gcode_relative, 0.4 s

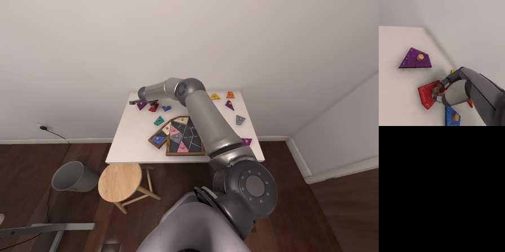R 674 -233 22, 0 0 -100, 80 -60 0, 4, tips 13 27 104, 13 49 105, 6 37 60, -8 34 54. Base. Head -40 55. Camera 106 -48 602, 43 -36 -82, -64 -77 0

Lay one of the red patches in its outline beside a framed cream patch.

G91 G1 X-16.8 Y-7.5 Z47.8 A-0.1 B0.2 C12.4 S0.1
M100 (thumb) -0.3 2.8 -0.6
M100 (index) 0.0 -3.6 0.2
M100 (middle) 0.0 0.1 -3.2
M100 (ring) 0.0 0.0 -2.9
